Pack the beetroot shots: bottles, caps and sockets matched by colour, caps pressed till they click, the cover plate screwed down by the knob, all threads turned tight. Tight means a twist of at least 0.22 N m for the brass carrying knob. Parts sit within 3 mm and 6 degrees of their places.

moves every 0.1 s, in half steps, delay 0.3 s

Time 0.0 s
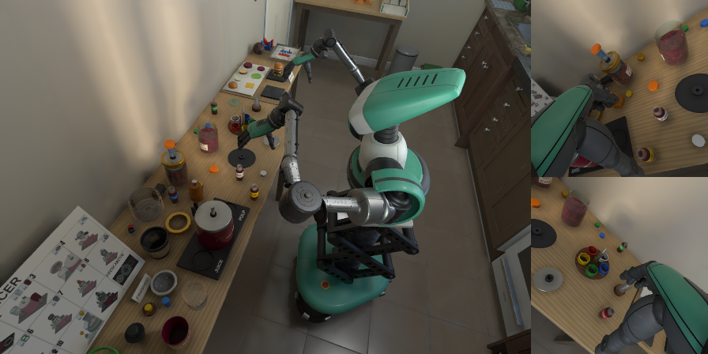C549 R549678561500600500401500514096t515488623i521606624m504606625r487607622l472604602e634688560 L504687454500600500599500486096t515512623i521394624m504394625r487393622l472396602e532658367

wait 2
Ri501500500r500489501l500498501
Ri502500500m501500500r500458494l502476507
Rm502500500r502436467l506446496
Rm502500500r503448447l507438468
Ri501500500r502476454l504461454
Rr501496475l502487462
Rr500500493l500501484
Rl501500495
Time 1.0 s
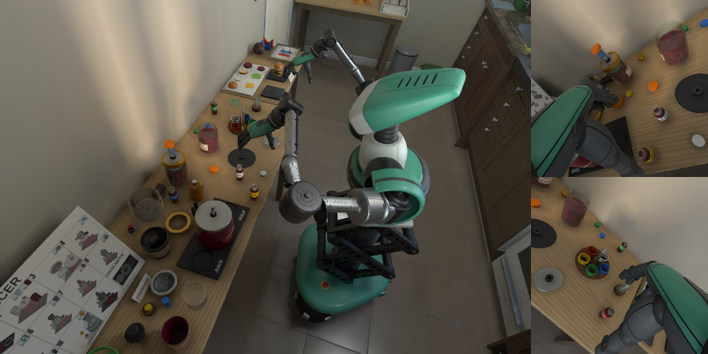C549 R549678561500600500401500514096t515488623i523606624m506606625r489544592l477551599e634688560 L504687454500600500599500486096t515512623i521394624m504394625r487393622l472396602e532658367

Rr500500498
R499500497500498500500l500500498
R496502494500496500500
R491502490498494499500l500500499
R489504485497490501500e487508501
R486504481497488501500e482512501
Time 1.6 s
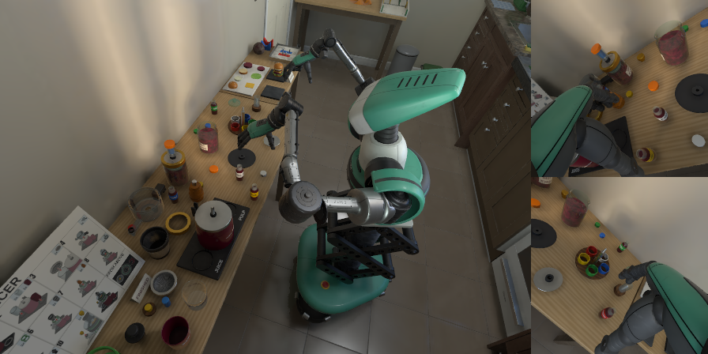C549 R549678560500600500401500513096t515488623i524605624m506606625r490540566l478539560e634688560 L504687454500600500599500486096t515512623i521394624m504394625r487393622l472396602e532658367

R485504479497486501500e482508501
R483504473496482500500e486502503
R481504468496480500500e481502503
R478506465496478500500e475506503
R475502462497476501500e471504503
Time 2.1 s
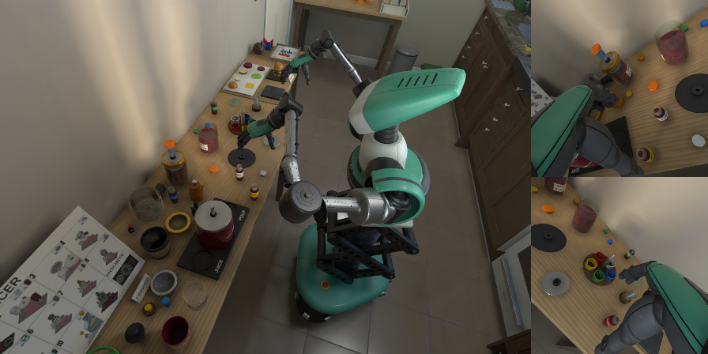C549 R546679556500600498400500504096t515488623i524605624m506606625r490540566l478539560e631689560 L504687454500600500599500486096t515512623i521394624m504394625r487393622l472396602e533658367

R475502460497474503500e469502502
R477502456497472503500e473500502
R476500453497470501500e471498503
R477498451497470501500e464496503
R479496450499470502500e469496502
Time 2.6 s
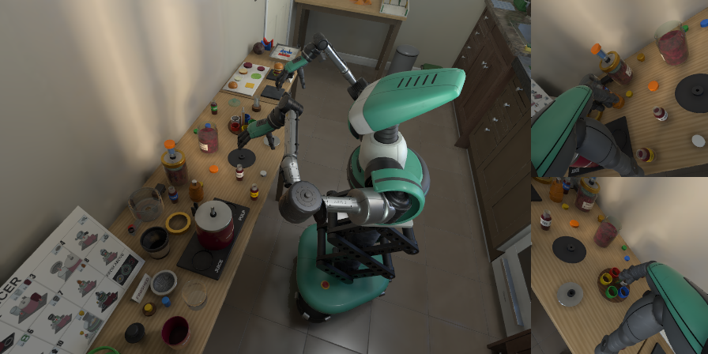C549 R540680547500600495401499484096t515488623i524605624m506606625r490540566l478539560e624689561 L504687454500600500599500486096t515512623i521394624m504394625r487393622l472396602e532658367

R479496450499470502500e473494502
R481496451499470502500e473490502
R485494453499470502500e471488501
R487494453501470503500e471486501
R488494456501472503500e476482501
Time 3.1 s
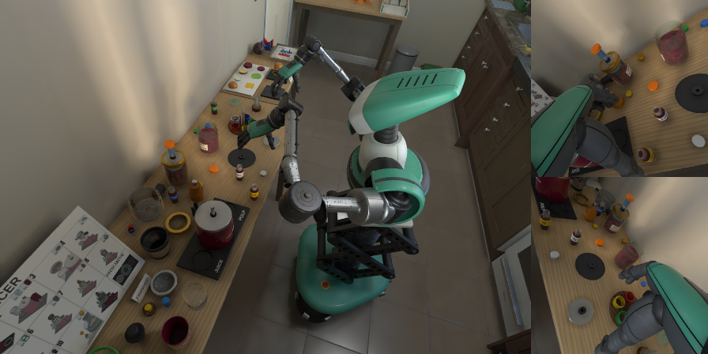C549 R534680535500600494409498458096t515488623i524605624m506606625r490540566l478539560e617687561 L504687454500600500599500486096t515512623i521394624m504394625r487393622l472396602e533658367

R491494459502472501500e476480501
R494492463502474501500e482476501
R495494465502476501500e482476501
R497494471502478501500e485476500
R497494475502480501500e491476501
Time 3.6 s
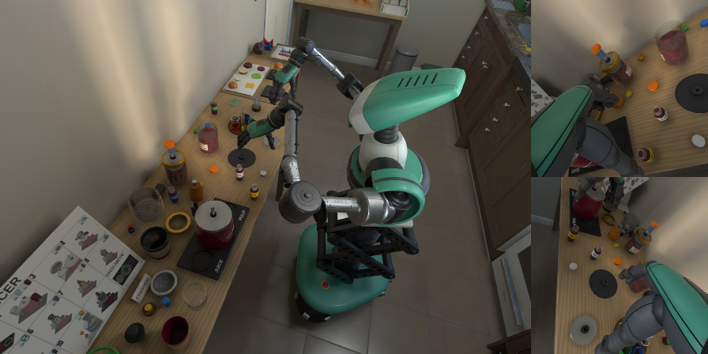C549 R531679523501600496424498435096t515488623i524605624m506606625r490540566l478539560e610683562 L504687454500600500599500486096t515512623i521394624m504394625r487393622l472396602e533658367

R499494480502482501500e496472500
R501496483502484501500e496476500
R502496486502484501500e497478501
R500498489502486501500e502476501
R501498492500488500500e500480500 L500498500
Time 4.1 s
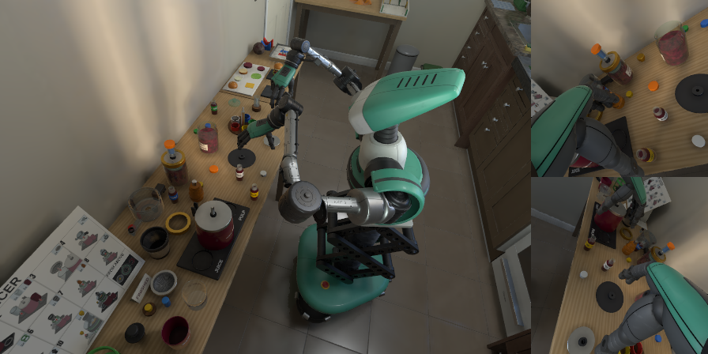C549 R530677516501600499438500422096t515488623i524605624m506606625r490540566l478539560e606676562 L504687454500600500599500486096t515512623i521394624m504394625r487393622l472396602e532658367

R503496493500490500500e500482500
R504498495500492500500e500486500
R502496496499492502500e506486500
R501498498499494502500e504486502
R503498499500496500500e504490500
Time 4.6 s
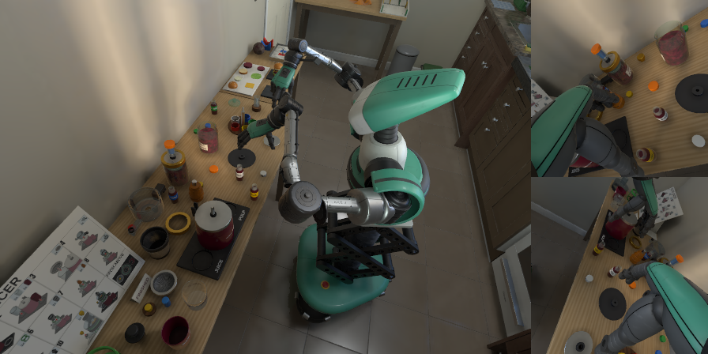C549 R530677513501600500448501415096t515488623i524605624m506606625r490540566l478539560e606671562 L504687454500600500599500486096t515512623i521394624m504394625r487393622l472396602e532658367

R503500499500496500500e502494501
R501496498e502494501
R502498501500498500500e502494501
hold
hold
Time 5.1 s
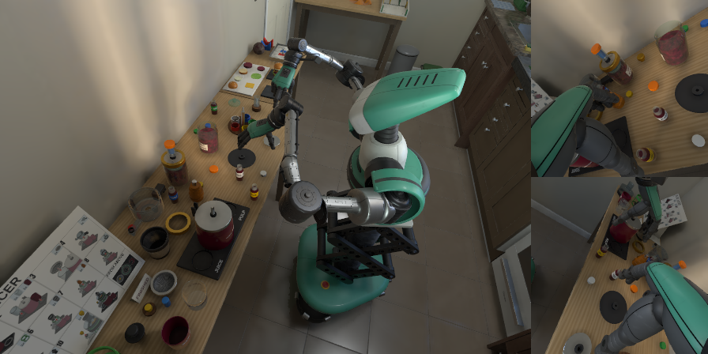C549 R530676512500600500453500412096t515488623i524605624m506606625r490540566l478539560e607668562 L504686454500600500599500486096t515512623i521394624m504394625r487393622l472396602e533658367

hold
R494506482t500503501i500494501m500497500 L506494481500502500500
R487510464t500509501i500488501m500491500 L510488461500504500500
R480516444t500512501i500486501m500488500 L513482436500506500500
R476522432t500511500i500488500m500488500 L516478418500508500500
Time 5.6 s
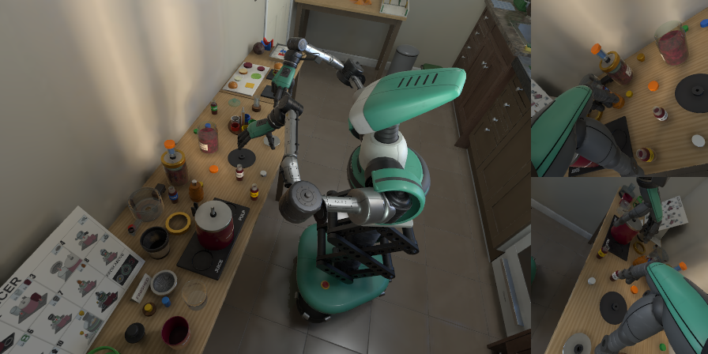C549 R531676513500600500453500411096t515488623i524605624m506606625r490540566l478539560e607667562 L504687454500600500599500486096t515512623i521394624m504394625r487393622l472396602e533658367

R471530419t500511500i500489500m500488500 L521476403500508500500
R467536411t500513500i500489500m500488500e444496484 L524476395501510498500
R466540408499498502500t500514500i500489500m500488500 L524478393501510498500
R467542411t500512500i500494500m500488500 L525478391500510500500e567512400
R469546412t500509500i500495500m500495500 L526480390498510499500e579508403
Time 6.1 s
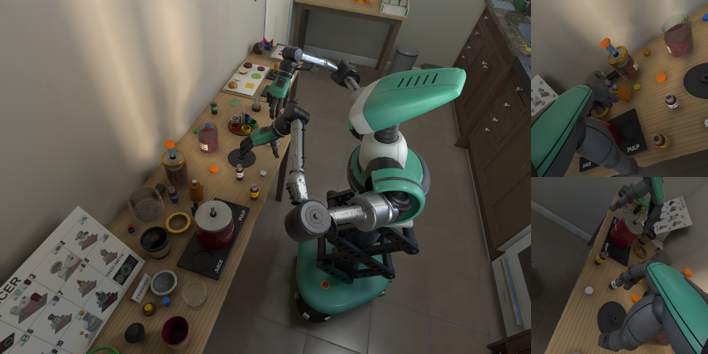C549 R525681498501600500453501412072t515502624i524587626m506591625r490540566l478539560e598668560 L508682437499600500598501481096t515512623i521394624m504394625r487393622l472396602e537659350

R468550414t500503500i500496500m500495500 L526484390498510499500
R470554414t500502500i500497500m500497500 L526490390499510497500
R468556415t500506499i500496499m500495499r500501499 L523490391500510500500
R469558418t500501500i500499500m500499500r500501500e441510459 L524494389500510500500
R470560421e446510458 L524496389498510499500
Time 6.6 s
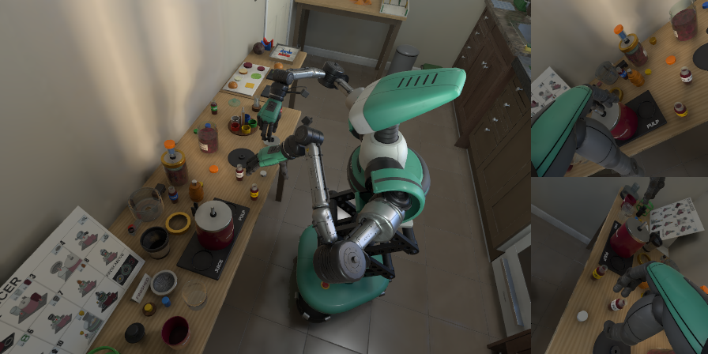C549 R516693475500600500454501411044t515518624i524576626m506577625r490540566l478539560e582668554 L514678409500600500596500472096t515512623i521394624m504394625r487393622l472396602e556663325

R471562423i500501500e447514455 L524500389499510497500
R470562425i500501500e452520454 L524502389500510500500
R474558433e456520454 L524506389500510500500
R480552444e464518457 L525508391500510500500
R484544461e477516471 L523510401498510499500
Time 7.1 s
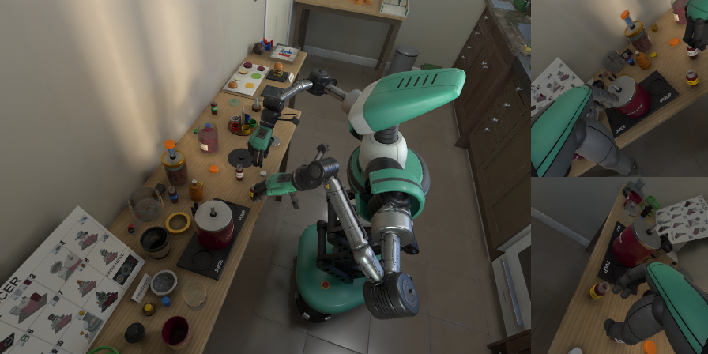C549 R508708454500600500454501411039t515520624i524574625m506575625r490541566l478539560e567672543 L521676380500600500593500463096t515512623i521394624m504394625r487393622l472396602e585668309

R488534476 L520510413498508499500
R494520489 L517510433498506499500
L511506453500504500500
L506502474
hold
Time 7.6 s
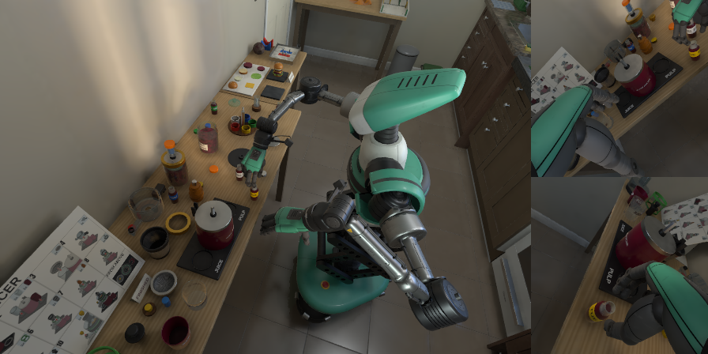C549 R503721441500600500454500411040t515519624i524574625m506575625r490541566l478539560e558676533 L526679354500600500590500456096t515512623i521394624m504394625r487393622l472396602e612672307

L500500500498500499500
hold
R500500500t500503500i500497500m500497500 L500500500
R498512499t500502500i500499500m500499500
R496524500t500508499i500496499m500496499r500500499l501500499
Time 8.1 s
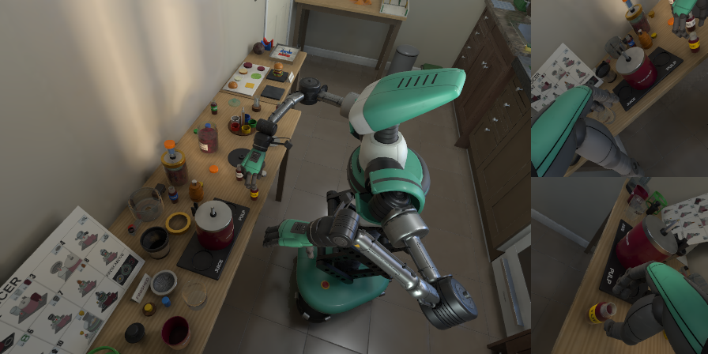C549 R503722440500600500454500411040t515519624i524574625m506575625r490541566l478539560e558676533 L528680347500600500589500454096t515512623i521394624m504394625r487393622l472396602e616673308

R496530500t500503500i500497500m500497500r500499500l501500500 L500500500
R497526501t500505499m500497499r500500499l500500499
R500516500t500499500i500500501m500499500r500500501l500500501
Rt500503500i500499500m500498500r500501500l500501500
Rt500498501m500500501r500500501l500500501
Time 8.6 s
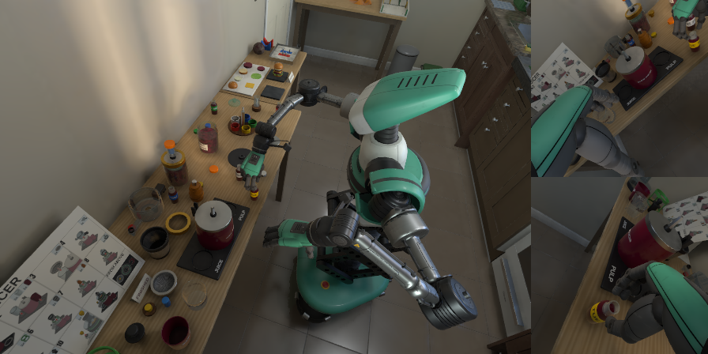C549 R502726440500600500454500411031t515525624i524571625m506571625r490540565l479539559e558678532 L528680347500600500589500454096t515512623i521394624m504394625r487393622l472396602e616673308

Rt500500501i500496500m500499501
Rt500505500i500491500m500494500
Rt500512500i500488500m500488500
Rt500504499i500499499m500498499
Rt500508498i499498499m500497499r500500498l501500498
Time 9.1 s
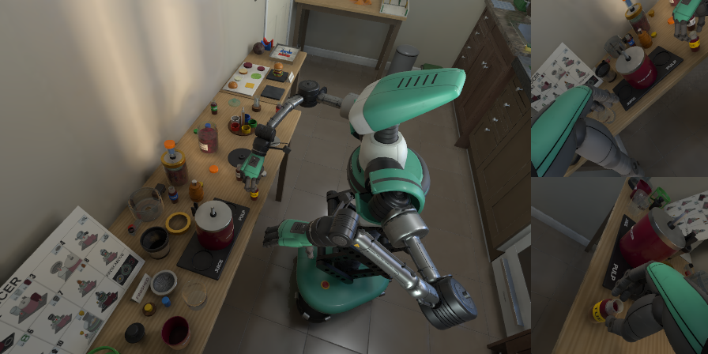C549 R502728440500600500454500411029t515525625i524568626m506569626r490540566l478539560e558679532 L528680347500600500589500454096t515512623i521394624m504394625r487393622l472396602e616673308

Rt501513495i499495497m500497497r500500497l501500497
R500496500i499493498m500494498
R500480500t501509498m500495498r500500497l501500497
R498460504t501508498r500500497
R497446518500502500500l501501497
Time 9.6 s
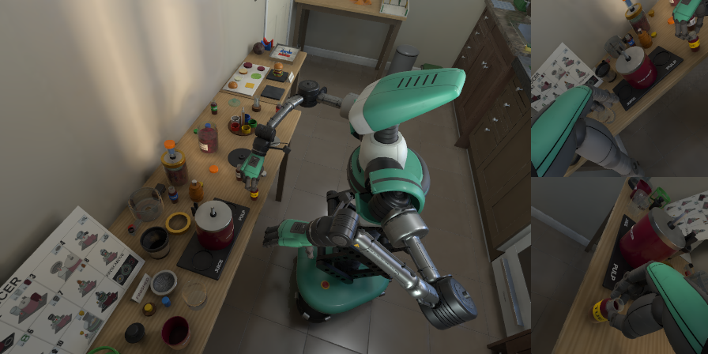C549 R502728440500600500454500411015t515533623i524563625m506563625r490540564l479539558e558679532 L528680347500600500589500454096t515512623i521394624m504394625r487393622l472396602e616673308

R497444538500504500500t502510497r500500497
R492446566500506500500t502512496i499493498m500495498l500500498e530476538
R490454589500508500500t502513496i499492498r500501497l500500498e539478546 Le496506500
R489456601500508500500t502514496m500494498l500500498e547484549
R490460604501510498500i498491497m500493497r500501498l500501498e546490545
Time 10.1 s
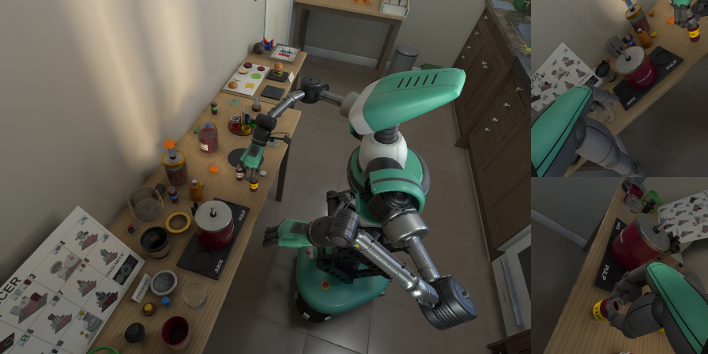C549 R501717445499600500452500412014t515533624i524562625m506562624r490540560l479540554e560676535 L528680347500600500589500454096t515512623i521394624m504394625r487393622l472396602e616673308

R487472605501510498500r499501498e548494541
R488490608501510498500e549502539
R487502611500510500500e548504535
R486508613500510500500t502515495r500501499l500501499
R487506611500510500500
